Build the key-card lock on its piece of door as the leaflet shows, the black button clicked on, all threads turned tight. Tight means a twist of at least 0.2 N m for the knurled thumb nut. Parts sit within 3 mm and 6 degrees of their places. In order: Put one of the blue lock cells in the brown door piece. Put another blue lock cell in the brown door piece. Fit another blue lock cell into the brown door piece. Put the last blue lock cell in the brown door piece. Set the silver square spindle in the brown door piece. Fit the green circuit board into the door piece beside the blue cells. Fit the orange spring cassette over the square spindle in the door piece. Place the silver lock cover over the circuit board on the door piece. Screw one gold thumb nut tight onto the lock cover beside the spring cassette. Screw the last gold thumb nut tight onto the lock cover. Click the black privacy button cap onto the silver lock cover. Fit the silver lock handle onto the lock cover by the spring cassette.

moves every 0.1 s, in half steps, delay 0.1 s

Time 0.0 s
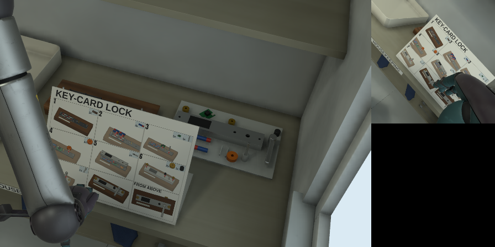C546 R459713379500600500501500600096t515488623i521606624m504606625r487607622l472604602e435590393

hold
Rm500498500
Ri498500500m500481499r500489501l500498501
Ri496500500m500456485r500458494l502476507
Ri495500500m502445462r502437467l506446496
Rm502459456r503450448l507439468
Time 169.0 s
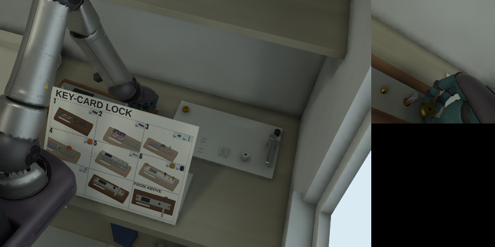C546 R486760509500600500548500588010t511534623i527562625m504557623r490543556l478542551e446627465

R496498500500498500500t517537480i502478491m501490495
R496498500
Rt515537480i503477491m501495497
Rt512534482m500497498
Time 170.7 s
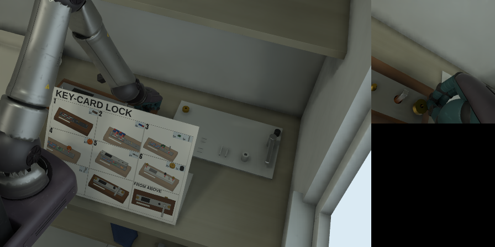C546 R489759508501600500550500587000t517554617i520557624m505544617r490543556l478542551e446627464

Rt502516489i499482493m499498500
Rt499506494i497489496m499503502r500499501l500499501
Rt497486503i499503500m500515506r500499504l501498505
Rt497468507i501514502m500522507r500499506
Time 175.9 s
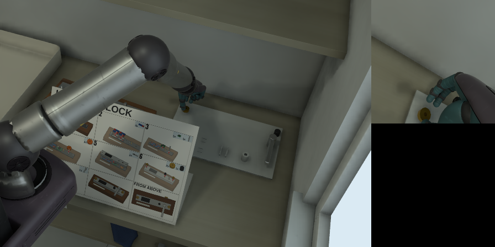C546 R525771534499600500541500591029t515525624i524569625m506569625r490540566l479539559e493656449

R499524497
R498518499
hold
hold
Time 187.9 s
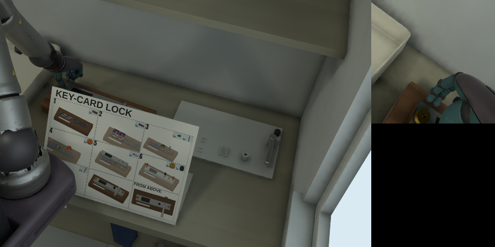C546 R423759537500600500536500593030t509525624i524570626m507570625r490540566l479540559e398631469

R477498522t507499500
R487498529t508502500
R503498533t505505500
R515498531t503506500
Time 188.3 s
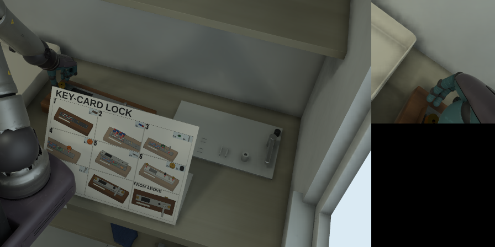C546 R419759539500600499536500593037t516518625i524570626m507570625r490540566l479540559e394633468

R528498524t500507499
R536498513t498506499
R540498497t496506499
R538498480t493504499
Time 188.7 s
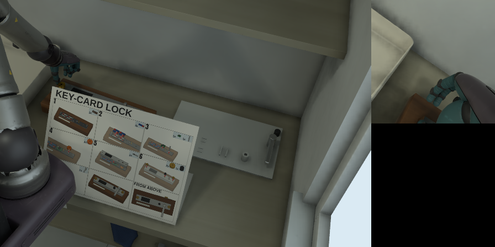C546 R421759544500600500537500593032t522523625i524570626m507570625r490540566l479540559e396635471

R525500466t492501500
R509502457t492497500
R493502458t494494501
R482502461t496492501
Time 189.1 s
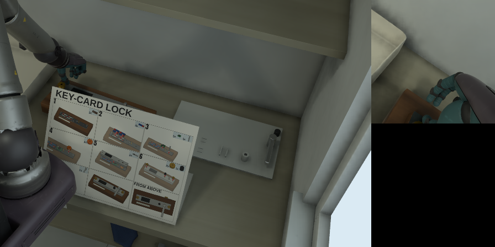C546 R426759541500600500537500593023t515532623i524570626m507570625r490540566l479540559e401632471

R473500474t498490502
R468500487t501490502
R466498500t503493501
R467500510t506495501
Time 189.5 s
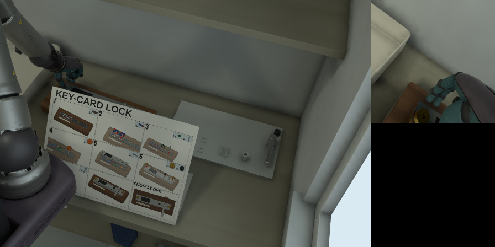C546 R423759537500600500537500593031t509524624i524570626m507570625r490540566l479540559e398632469

R475498521t507499501
R488498527t506502500
R503498531t504505500
R516498529t502506499
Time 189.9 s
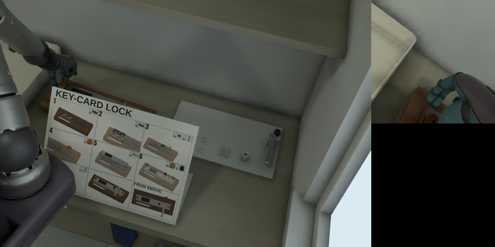C546 R419759540500600500536500593037t515517625i524570626m507570625r490540566l479540559e394633469

R526498523t501508499
R536498513t499509499
R540498497t496509499
R541498479t493506499
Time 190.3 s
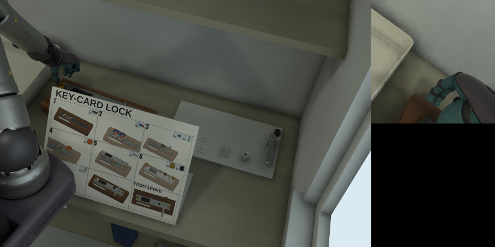C546 R421759544500600500537500593033t521522625i524570626m507570625r490540566l479540559e396635471

R526500464t492502499
R509502457t492498500
R492500459t494495501
R483500464t497493501
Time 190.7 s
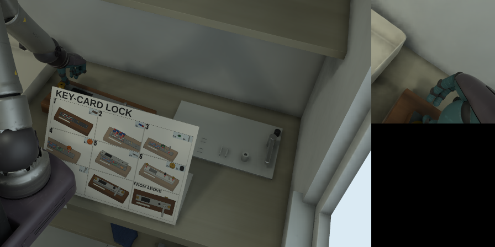C546 R426759541500600500537500593023t514531623i524570626m507570625r490540566l479540559e401632471

R474500477t500492501
R469500486t502492501
R465498490t504493501
R468498487t506495501
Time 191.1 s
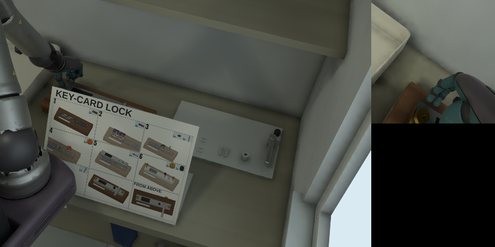C546 R423759537500600500537500593030t509525623i524570626m507570625r490540566l479540559e398632469

R483498486t507498501
R500500484t503502501
R508498489t501503500
Rt500503500
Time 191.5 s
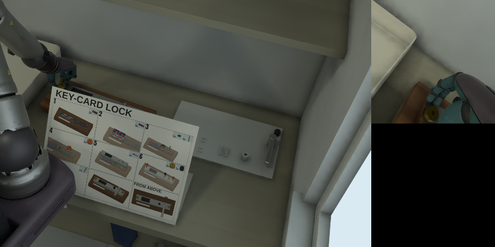C546 R419759535500600500536500593034t515520625i524570626m507570625r490540566l479540559e395632467

R503498495
hold
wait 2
R504498505
R505498512
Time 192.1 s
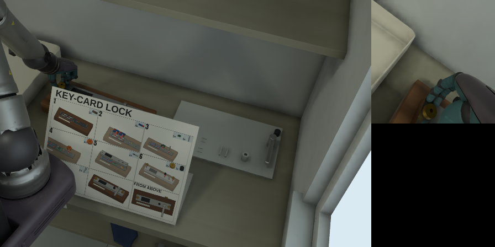C546 R420759535500600500537500593032t515523625i524570626m507570625r490540566l479540559e396631467

R498498520
R489498524
R488498527t500501500
R492498532
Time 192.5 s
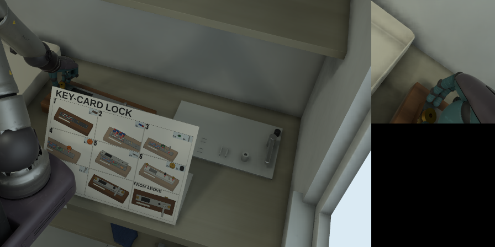C546 R420759537500600499537500593034t514521625i524570626m507570625r490540566l479540559e395632468

R504498534t502505499
R516498534t501507499
R530498525t500509498
R538498514t498509498
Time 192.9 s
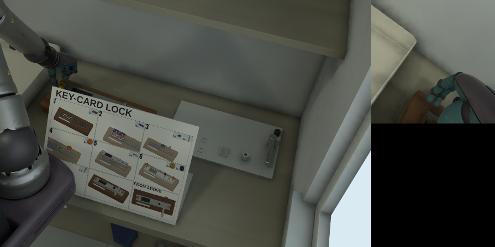C546 R419759542500600499536500593036t517519625i524570626m507570625r490540566l479540559e394634469

R542498498t496508499
R540498481t494504499
R525500466t493500500
R508500461t495497500
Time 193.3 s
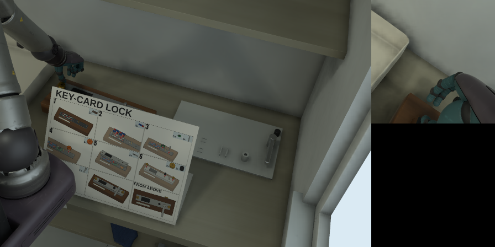C546 R424759544500600500537500593025t517530623i524570626m507570625r490540566l479540559e399634471

R493500462t497495501
R484498466t499494501
R476500478t502493502
R470498488t503492502
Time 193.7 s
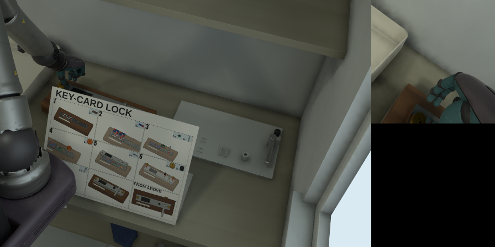C546 R425759538500600500537500593025t510530623i524570626m507570625r490540566l479540559e400632470

R467498503t505493502
R467498511t507496501
R477498522t508499501
R487498529t507502500
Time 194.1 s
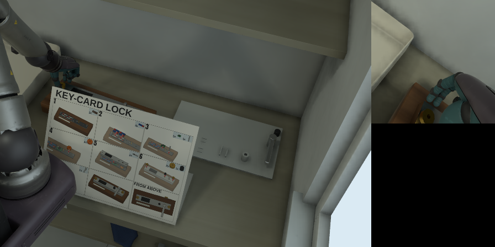C546 R420759537500600499536500593036t511519625i524570626m507570625r490540566l479540559e396632468

R503498533t504504499
R515498531t502505499
R528498524t500506499
R536498513t498505499
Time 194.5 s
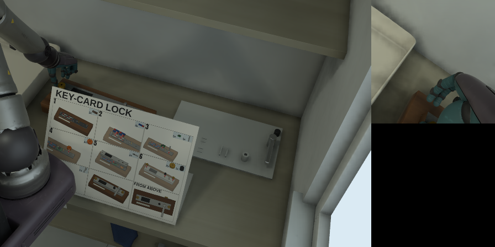C546 R419759542500600500537500593034t519521625i524570626m507570625r490540566l479540559e394634470

R540498497t496505499
R538498480t493504500
R525500466t492500500
R508500459t492497501
